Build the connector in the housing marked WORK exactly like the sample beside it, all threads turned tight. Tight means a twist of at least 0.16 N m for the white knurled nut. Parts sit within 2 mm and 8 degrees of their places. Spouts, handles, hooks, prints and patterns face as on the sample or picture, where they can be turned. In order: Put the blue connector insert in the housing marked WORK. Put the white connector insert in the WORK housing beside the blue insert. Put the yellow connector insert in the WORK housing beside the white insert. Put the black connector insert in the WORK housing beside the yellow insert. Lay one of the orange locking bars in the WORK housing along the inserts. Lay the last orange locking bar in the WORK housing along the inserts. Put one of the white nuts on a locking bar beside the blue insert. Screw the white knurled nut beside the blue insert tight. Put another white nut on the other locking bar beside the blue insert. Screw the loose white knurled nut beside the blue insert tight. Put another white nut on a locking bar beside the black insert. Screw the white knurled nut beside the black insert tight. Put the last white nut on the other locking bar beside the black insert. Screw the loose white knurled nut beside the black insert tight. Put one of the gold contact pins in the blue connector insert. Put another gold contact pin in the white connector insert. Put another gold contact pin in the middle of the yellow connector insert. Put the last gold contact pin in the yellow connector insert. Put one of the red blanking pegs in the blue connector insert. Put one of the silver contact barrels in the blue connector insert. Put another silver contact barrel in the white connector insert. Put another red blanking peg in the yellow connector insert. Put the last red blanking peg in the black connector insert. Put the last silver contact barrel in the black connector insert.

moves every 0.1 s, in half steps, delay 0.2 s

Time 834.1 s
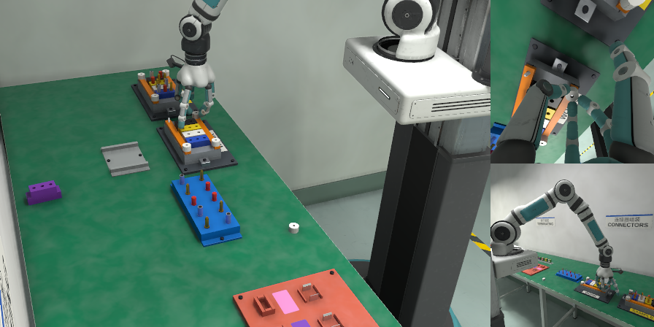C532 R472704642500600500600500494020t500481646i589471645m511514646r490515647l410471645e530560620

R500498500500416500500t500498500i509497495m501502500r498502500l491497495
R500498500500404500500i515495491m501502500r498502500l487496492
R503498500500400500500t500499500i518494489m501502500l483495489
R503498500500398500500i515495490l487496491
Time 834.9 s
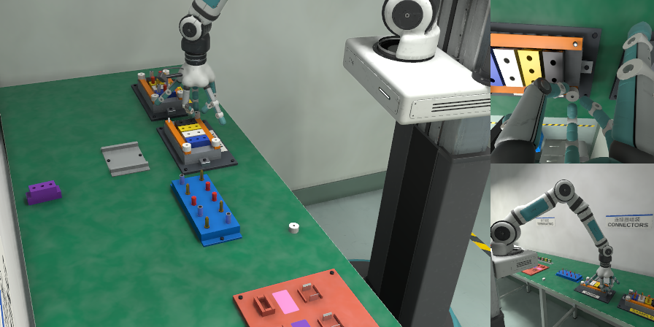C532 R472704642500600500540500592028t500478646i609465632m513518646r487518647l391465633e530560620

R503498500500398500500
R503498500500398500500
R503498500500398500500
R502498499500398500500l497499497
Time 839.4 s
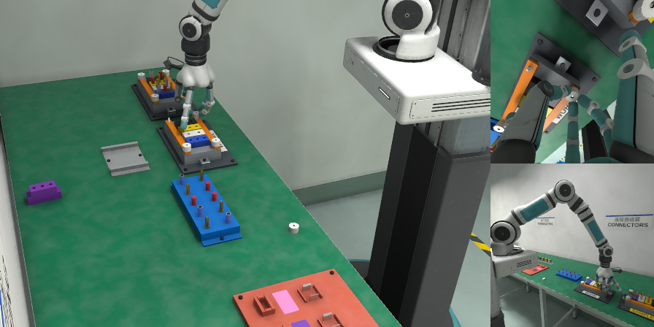C532 R472704642500600500600500501017t500484646i602466638m511512646r492514646l395466636e529560620

hold
Rt500504498i499500501m495498498r499495499l501500501
R503496500500496500500t500501499i501500500m498499499r500498499l498500499
R503494500500494500500t500499500i501500499m500501500r500500499
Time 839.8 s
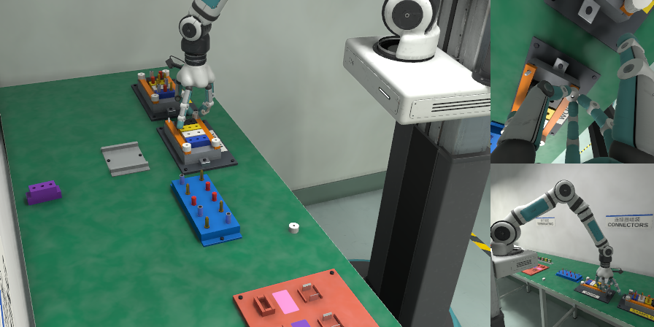C532 R472704642500600500600500496017t500484646i598468640m511512646r492514646l398467639e529560620

R502496499501494502500i501500499r500501500l499500499
R502498499501492502500m501501500r499501500
R502498499500488500500t500499500m501501500r499501500l499499499
R503498500500482500500t500497500m502502500r498502500l496499497
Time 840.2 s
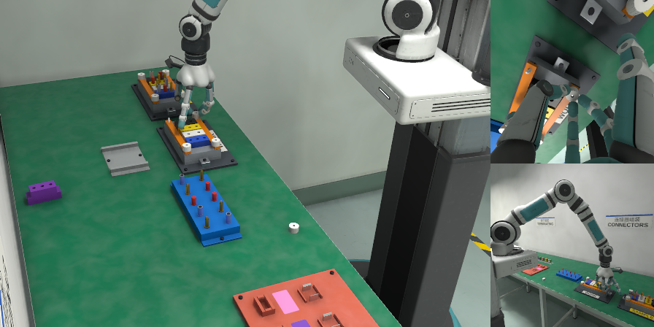C532 R472704642500600500600500500019t500482646i599468640m512513646r492515645l397467638e530560620

R503498500500464500500l496499497
R502498499500442500500i505498497m501502500r498502501l496499497
R500498500500420500500t500499500i508497494m500502500r498501501l496498497
R500498500500404500500t500499501i510497493m500502501r498501501
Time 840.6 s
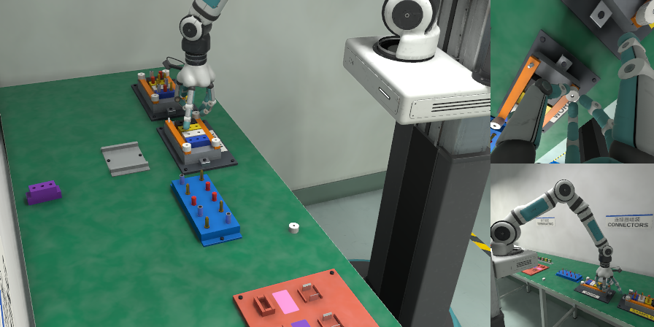C532 R472704642500600500599500517023t500480646i599468639m513515646r490516645l397467638e530560620

R503498500500396500500i508497493l496498496
R503498500500396500500t500499500i506498495m500502500l495498495
R503498500500396500500r499501500l494498494
R503500498500396500500i504499496
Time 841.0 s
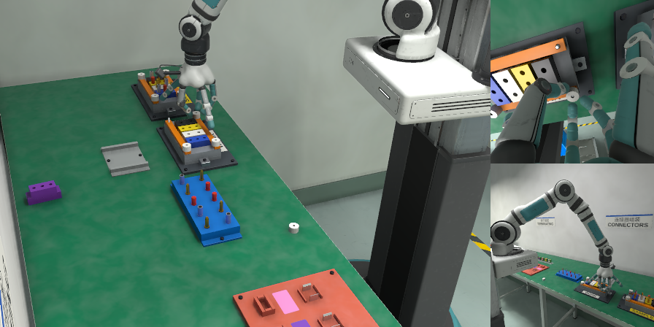C532 R472704642500600500565500576027t500478647i610464632m514517647r488517646l394465635e529560620

R502498499500396500500i503499497
R502498499500398500500
R503498500500398500500i503499497
R503498500500396500500
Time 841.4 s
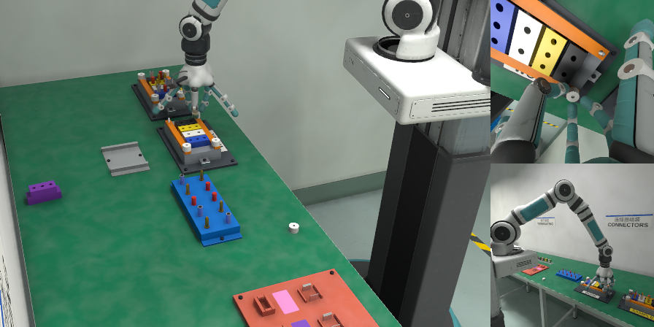C532 R472704642500600500492500600028t500478646i611464631m513518646r487518646l388463629e529560620

R500498500500396500500
R500498500500396500500
R502498499500396500500
R503498500500400500500
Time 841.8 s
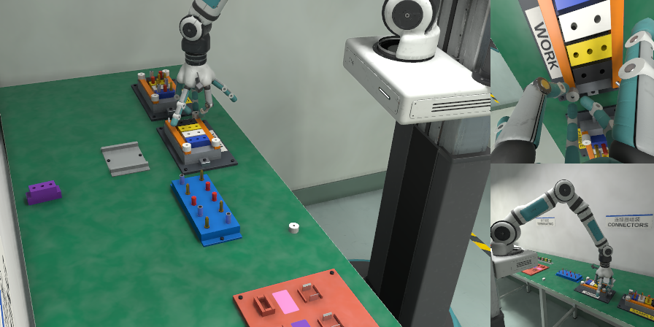C532 R472704642500600500424500565028t500478646i612464630m513518646r487518646l388463629e529560620

R503502500500416500500
R502506499500438500500
R502504499500468500500
R502500499500490500500
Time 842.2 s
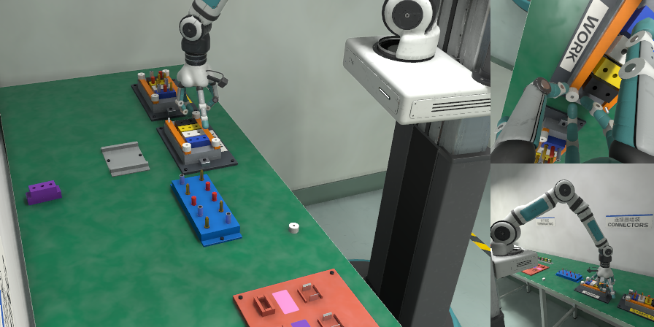C532 R472704642500600500400500497028t500478646i612464630m513518646r487518646l388463629e529560620

hold
hold
R503498500500504500500t500501500i501500499m500499500r500499500
R503498500500508500500t500504500m497497500r502496500
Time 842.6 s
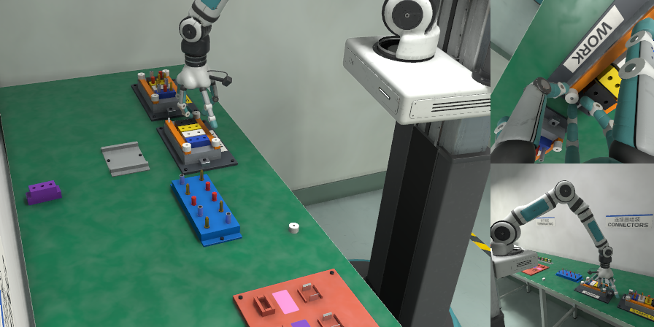C532 R472705642500600500402500482028t500478646i612464630m513518646r487518646l388463629e529561620

R503498500500514500500m495494500
R502498499500522500500t500504500m497497500r503496500
R502498499500540500500t500504500i502499498m497496500r503496500
R503498500500562500500t500501500m500499500r500499500
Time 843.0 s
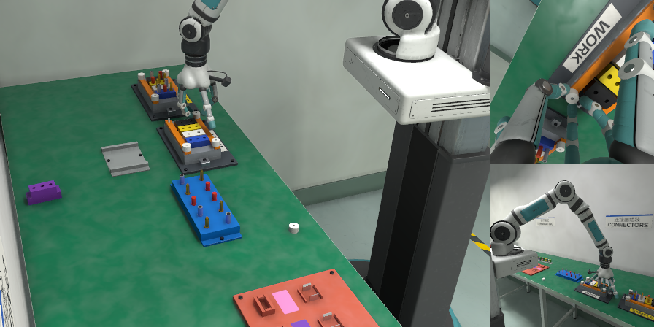C532 R472705642500600500401500488023t500481646i611464631m511516646r488516647l388463629e529561620

R503498500500582500500t500511494i501500499m493491495r506491494l501501502
R503500500500596500500t500522485i497501502m486484486r511482486l503501503
R503500500500604500500t500527480i494502505m481480481r514477482l506502505
R503498500501606502500t500524483i493502506m481483484r511478485l506502505
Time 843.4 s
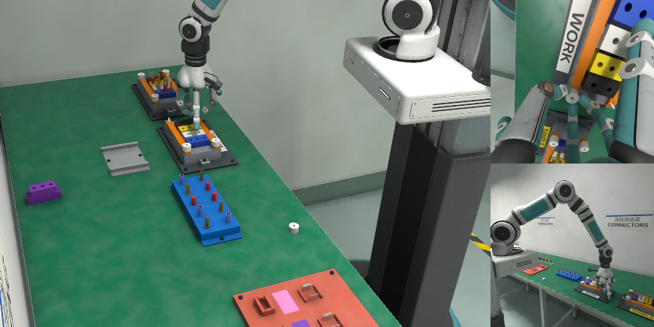C532 R472705642500600500405500532019t500483646i611464631m512513647r491515647l388463629e529561620

R502496499501606502500t500518488i495501504m483488488r506482490l506502505
R502496499500602500500t500520487i497501502m480489488r503479489l506502505
R503496500500586500500t501522484m478489485r503475486l506502504
R503496500500564500500t501524482m476487483r504472483l506502504
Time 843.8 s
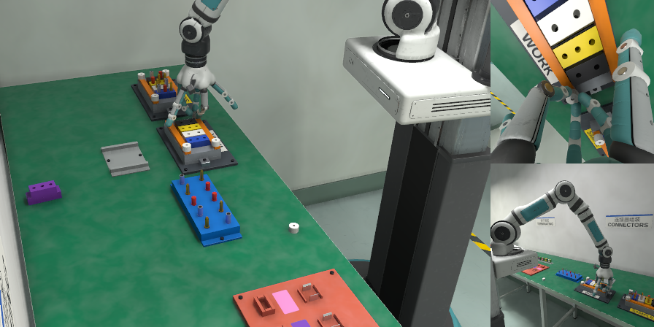C532 R472705642500600500457500590016t500485645i602467638m514508645r497517645l394465635e529561620

R503496500500536500500t501526480i497501502m474488482r504471482l506502504
Rt501525481i496501502l507502504
Rt502525481m471490482r503470482l507502504
Rt502525482i497501502r502470482l506502503
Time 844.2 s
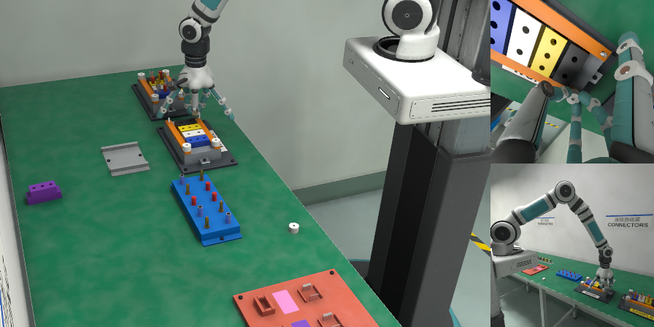C532 R472705642501600500503500600016t500486644i600468640m516506645r498517645l401468640e529561620

R501496502501500502500t502519487i498501501m477490487r505476486
R501496502501486502500t501507496i500500501m493496496r501492496l499500499
R501496502500468500500t500499500i501500499m501500500r500501500l496499498
R501496502500460500500m501501500
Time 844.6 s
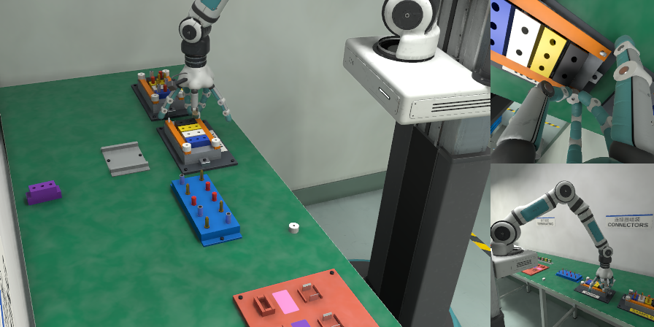C532 R472705642500600500503500600016t500486644i596469642m516506645r498517645l408470644e529561620

R501494502500462500500t500500499r499500500
R502494499500468500500m500501500r499500500
R502494499500476500500t500500499m501502500r498502500
R503490500500488500500t500500499
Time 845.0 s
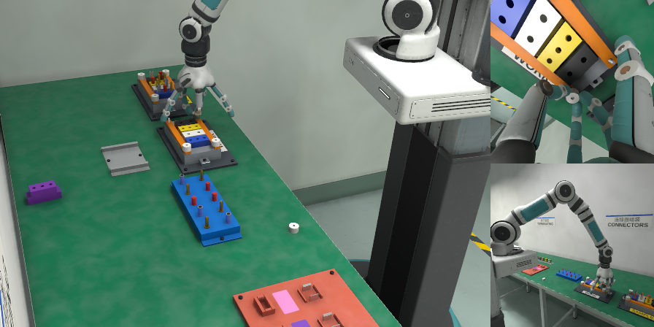C532 R472705642500600500476500597021t500483645i596469642m518508645r497519645l404469642e529561620

R504482499500496500500
R507472492500494500500t500499500i502499499m500502500r499501500l498499499
R511468481500488500500t500498502i509497494m498505501r495499501l491497494
R521476461500472500500t500497502i511496492m496506501r494498501l488496492
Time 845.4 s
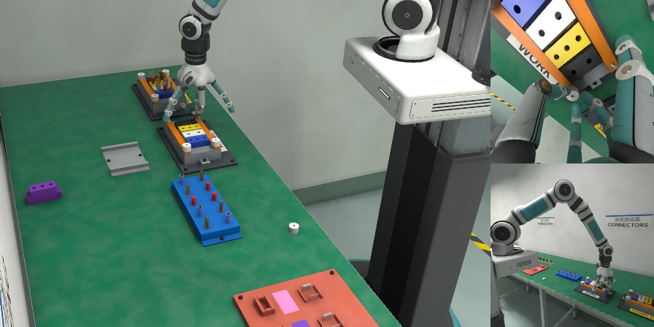C532 R472703642500600500465500594023t500482644i597469641m518509645r496520645l404469642e530559620

R533488442500456500500t500497502i511496491m496506501r494498501l488496491
R546494419500440500500i508497493r496499501l491497493
R554498403500426500500t500498500i506498495m499503500l495498495
R558498395500420500500t500499500r498500500l497499497
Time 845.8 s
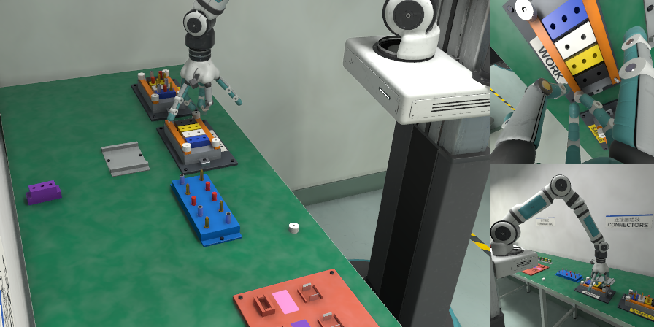C532 R476698634500600500446500584025t500480646i607465634m515515646r490518646l393465634e533553615

R560498394499418498500
R561498393499418498500r499500500
R561500393497418500500l499500499
R560498394497418500500
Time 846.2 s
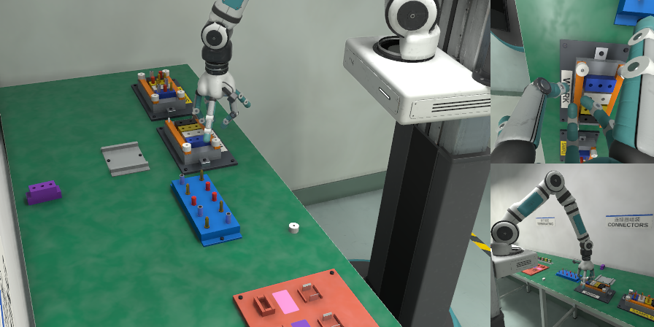C532 R488698612500600501408500539028t500478646i613463629m514518646r488518646l388464630e537546604

R560498394500418500500
R560498394500418500500
R560500394499418498500
R560500394499418498500
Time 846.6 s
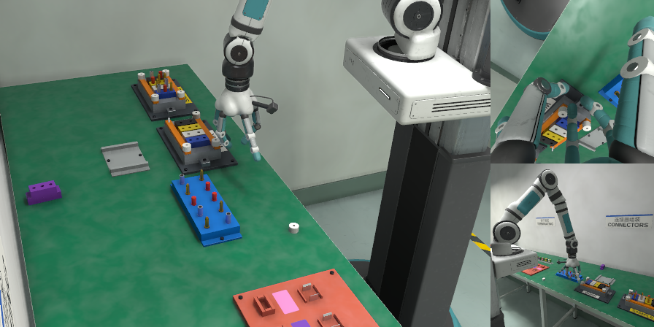C532 R502698588500600501403500477028t500478646i613463629m514518646r487518646l388463629e541541590

R560498394497418500500
R559498397497418500500
R559500397499418498500
R558504398499420498500
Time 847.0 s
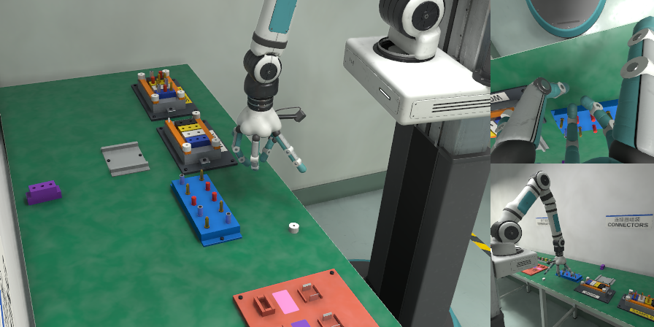C532 R515698564500600501435500424028t500478646i613463629m514518646r487518646l387463629e547539575

R554510403499424498500
R547522416499434498500
R538536431497446500500
R527542449497462500500
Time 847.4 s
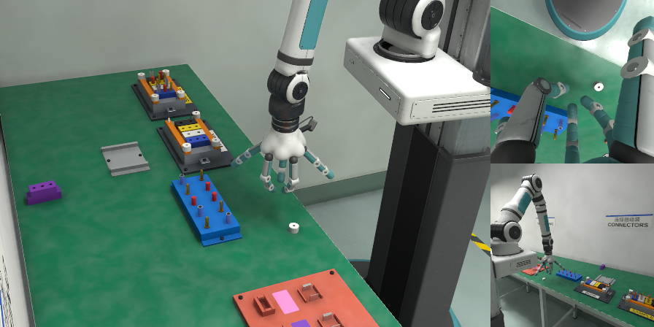C532 R528699542500600501491501400028t500478646i613463629m514518646r487518646l387463629e554540560

R518542468499474498500
R511534484499486498500
R505524494498494501500
R502512499
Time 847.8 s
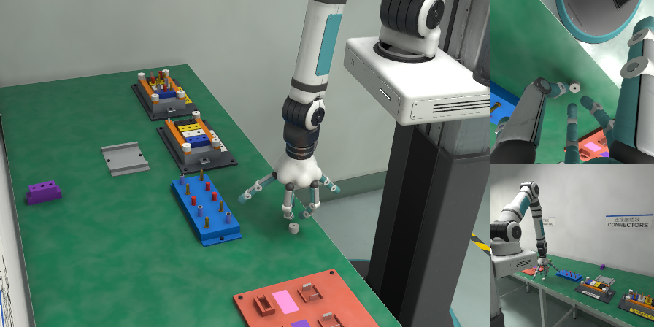C532 R534708530500600501523501403028t500478646i613463629m514518646r487518646l387463629e553547549

R501504502
hold
hold
hold
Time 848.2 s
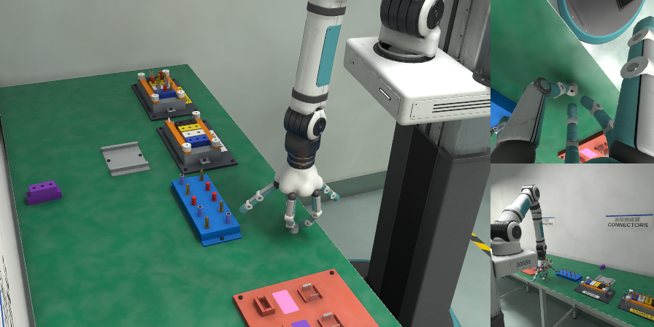C532 R535712529500600500526500404028t500478646i613463629m514518646r487518646l387463629e552550546

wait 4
R501498504
hold
hold
hold
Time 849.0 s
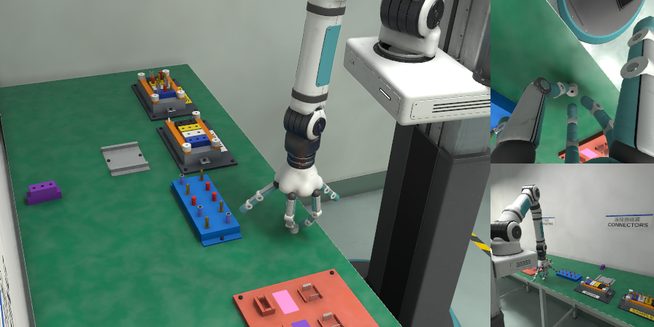C532 R535712529500600500526500403028t500478646i613463629m514518646r487518646l387463629e552550546

R502504503t500497500m501502500r499502500
R502510503
R500516503t500498500
R500520503r499501500
R501516502
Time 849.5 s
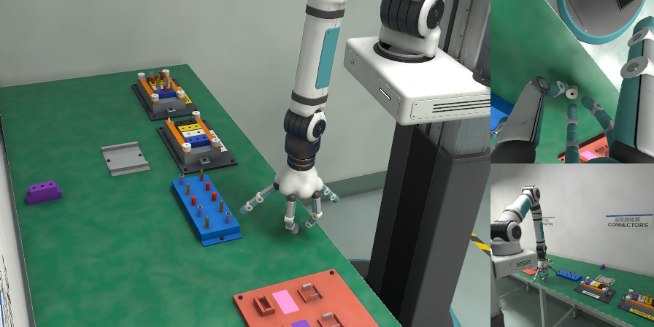C532 R535714529500600500526500403032t500476646i613463629m514519646r486519646l387463629e551551546

R501508502
hold
hold
hold
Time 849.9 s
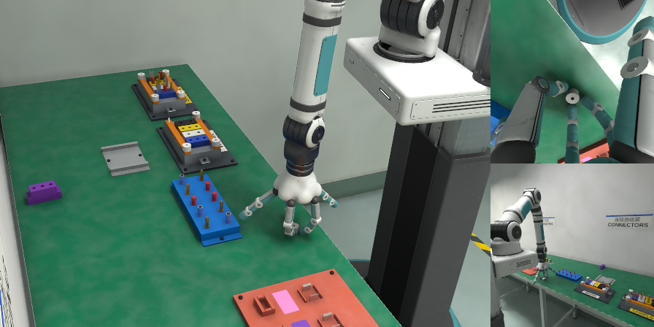C532 R535717529500600500526500403033t500475646i613463629m515520646r486520646l387463629e549554544

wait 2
Rt500503500m498498500r502497500
Rt500507500m496495500r504494500
Rt500510500m494492500r506492500
Rt500501499m499499499r501499499
Rt500506497i499501501m497495497r503495497l502501502
